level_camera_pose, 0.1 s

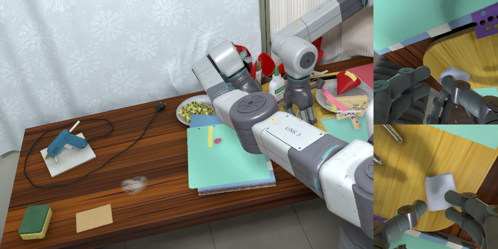R 206 834 983, 1 100 -1, 47 -1 -88, 22, tips 0 -20 145, 12 19 146, -12 19 146. L 124 818 988, 45 81 -38, 49 13 86, 13, tips 0 16 146, 12 -15 146, -12 -15 146. Camera 917, -9 62 78, 99 14 0
R551709496501600499547499412022t500500500i500500500m500500500 L531705497545581462549513586013t500500500i500500500m500500500

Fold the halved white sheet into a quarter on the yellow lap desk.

R553707496501600499547499412022 L531705497545581462549513586014t500501500
